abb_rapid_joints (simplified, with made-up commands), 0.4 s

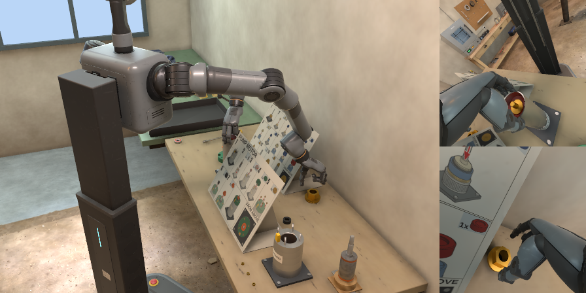R joints 70 60 -123 64 -122 33 -70, 552 -483 865, -1 -1 -100, 60 -80 0, 50, tips 17 1 124, 28 91 125, 6 44 75, -13 40 66. L joints 69 6 -71 51 106 -87 -105, 494 -93 979, 0 -1 -100, 92 39 0, 57, tips 17 -10 124, 27 -83 125, 6 -84 124, -14 -43 56. Torso joints 833. Base. Camera -847 -1141 1857, 68 56 -48, 63 -78 -2
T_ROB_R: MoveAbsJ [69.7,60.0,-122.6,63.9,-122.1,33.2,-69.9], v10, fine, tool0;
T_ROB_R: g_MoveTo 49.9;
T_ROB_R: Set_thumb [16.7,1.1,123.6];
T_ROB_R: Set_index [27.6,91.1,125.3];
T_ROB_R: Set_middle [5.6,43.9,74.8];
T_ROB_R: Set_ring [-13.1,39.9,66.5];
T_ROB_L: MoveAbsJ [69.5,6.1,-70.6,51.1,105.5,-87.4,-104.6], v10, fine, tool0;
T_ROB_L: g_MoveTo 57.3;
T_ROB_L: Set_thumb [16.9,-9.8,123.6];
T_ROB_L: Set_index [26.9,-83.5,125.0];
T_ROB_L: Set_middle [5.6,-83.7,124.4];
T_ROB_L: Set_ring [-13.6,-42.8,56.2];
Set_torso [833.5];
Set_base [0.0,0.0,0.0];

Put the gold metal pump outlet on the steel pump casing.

T_ROB_R: MoveAbsJ [69.5,59.9,-122.6,63.7,-122.1,33.1,-69.9], v10, fine, tool0;
T_ROB_R: g_MoveTo 49.4;
T_ROB_R: Set_thumb [16.8,1.1,123.7];
T_ROB_R: Set_index [27.6,90.6,125.2];
T_ROB_R: Set_middle [5.6,44.0,74.7];
T_ROB_R: Set_ring [-13.3,40.1,66.0];
T_ROB_L: MoveAbsJ [68.4,8.8,-70.7,55.0,105.9,-84.1,-99.3], v40, fine, tool0;
T_ROB_L: g_MoveTo 61.8;
T_ROB_L: Set_thumb [17.6,-7.1,123.6];
T_ROB_L: Set_index [27.0,-86.5,124.7];
T_ROB_L: Set_middle [5.6,-86.1,124.5];
T_ROB_L: Set_ring [-13.4,-42.4,56.6];
Set_torso [834.3];
Set_base [-0.1,0.0,0.0];
